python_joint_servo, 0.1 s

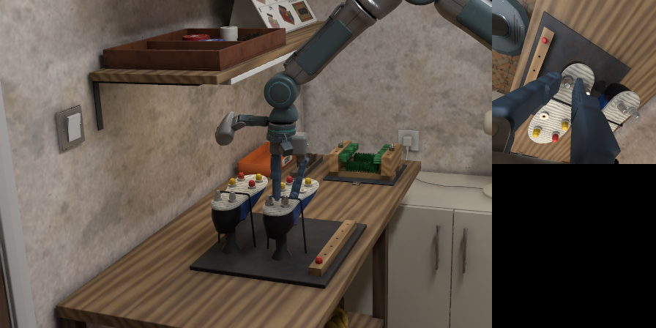R joints 4 46 88 0 43 88, 665 -47 1000, 6 -1 -100, 100 -3 6, 23. Torso joints 303. Camera 476 1542 1557, 16 -94 -29, -99 -15 -5
arm.servo_j([0.074, 0.806, 1.529, -0.002, 0.745, 1.533])
arm.gripper.move(0.023)
torso.move(0.303)

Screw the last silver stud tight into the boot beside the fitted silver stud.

arm.servo_j([0.077, 0.806, 1.530, 0.036, 0.751, 1.050])
